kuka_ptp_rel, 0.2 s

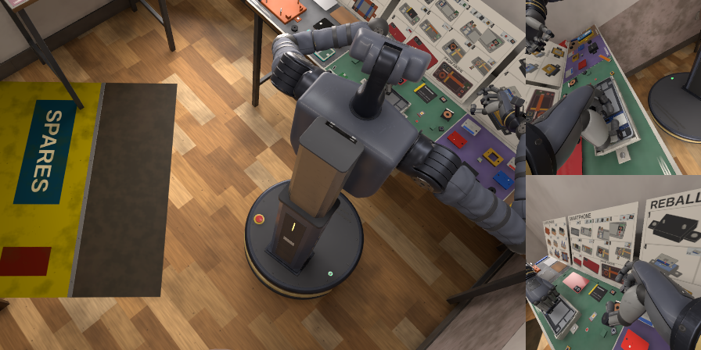R joints 15 67 -15 115 99 -46 32, 487 -220 957, -8 79 -61, 99 11 0, 26, tips 16 18 106, 16 76 108, 6 44 75, -10 40 66, -21 39 59. L joints 43 32 -48 105 86 -88 -39, 407 67 834, -17 4 -98, 15 99 1, 7, tips 18 -31 107, 18 -63 108, 6 -44 74, -10 -40 66, -22 -39 59. Torso joints 641. Base. Camera -596 -141 2164, 33 22 -92, 62 -79 4

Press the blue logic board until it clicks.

R: PTP_REL {A1 0.07, A2 -0.10, A3 -0.08, A4 -0.13, A5 -0.01, A6 -0.06, A7 -0.08}
R: GRIP(26.6)
L: PTP_REL {A1 -0.56, A2 4.66, A3 2.77, A4 1.08, A5 3.42, A6 -1.42, A7 -3.40}
L: GRIP(6.4)
L: SET_thumb({thumb_x -0.2, thumb_y -0.7, thumb_z -1.8})
L: SET_index({index_x -0.2, index_y 2.0, index_z -1.4})
L: SET_middle({middle_x 0.0, middle_y 0.0, middle_z -1.1})
L: SET_ring({ring_x 0.0, ring_y 0.0, ring_z -1.0})
